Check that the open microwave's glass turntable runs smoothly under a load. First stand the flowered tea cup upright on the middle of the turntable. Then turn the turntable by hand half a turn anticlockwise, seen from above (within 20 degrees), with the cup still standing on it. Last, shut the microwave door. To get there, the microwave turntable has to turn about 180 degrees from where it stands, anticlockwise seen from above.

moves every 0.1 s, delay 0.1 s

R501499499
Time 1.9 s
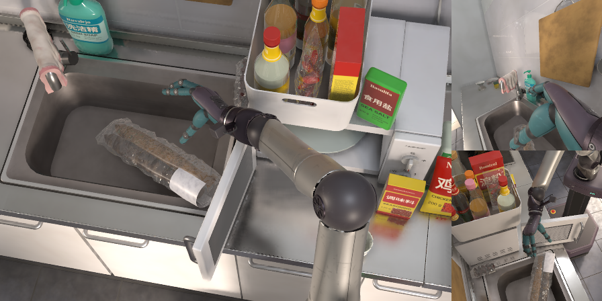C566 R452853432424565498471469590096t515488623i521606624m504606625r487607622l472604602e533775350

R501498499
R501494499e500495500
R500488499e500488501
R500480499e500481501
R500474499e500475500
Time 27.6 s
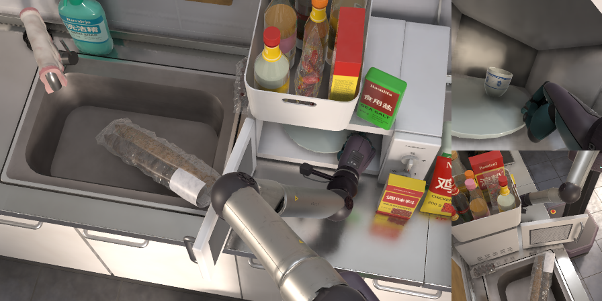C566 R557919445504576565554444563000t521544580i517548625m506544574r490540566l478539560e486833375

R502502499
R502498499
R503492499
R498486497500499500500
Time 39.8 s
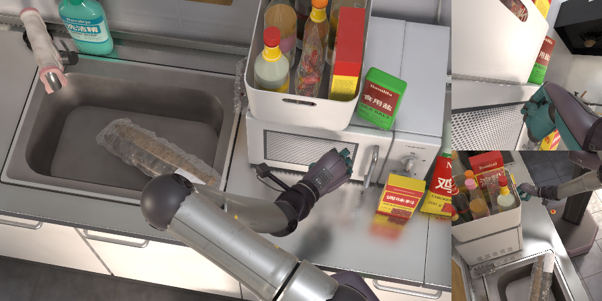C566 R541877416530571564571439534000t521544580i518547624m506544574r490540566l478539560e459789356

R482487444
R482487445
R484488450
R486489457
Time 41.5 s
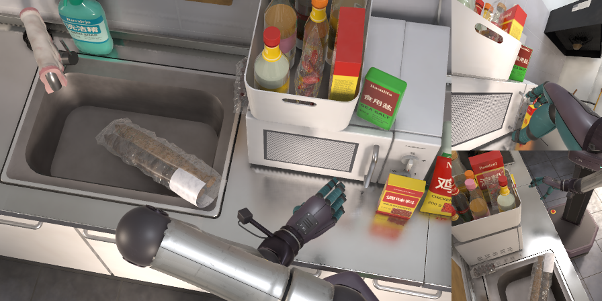C566 R532871389530571564571439534092t515492624i519599626m504599626r488594624l472590608e451780338

Rr500512498l500512496
hold
Rr500505499l500504498
hold
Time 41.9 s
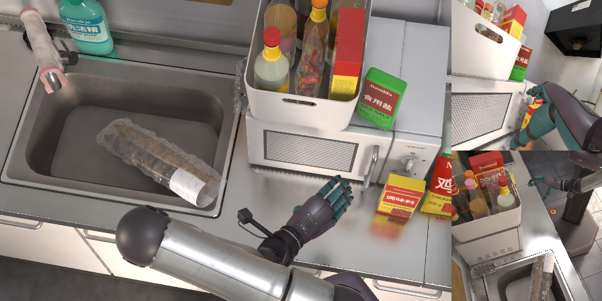C566 R532871389530571564571439534096t515488623i521601626m504606625r488606622l472602604e451780338

hold
hold
hold
hold
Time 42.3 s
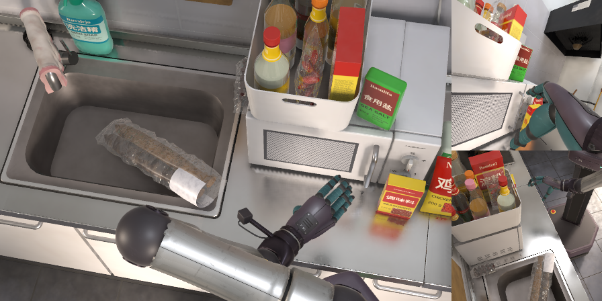C566 R532871389530571564571439534096t515488623i521601626m504606625r488607622l472604602e451780338

hold
hold
hold
hold
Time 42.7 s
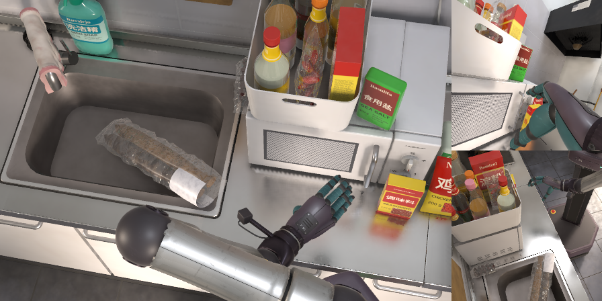C566 R532871389530571564571439534096t515488623i521601626m504606625r488607622l472604602e451780338

done
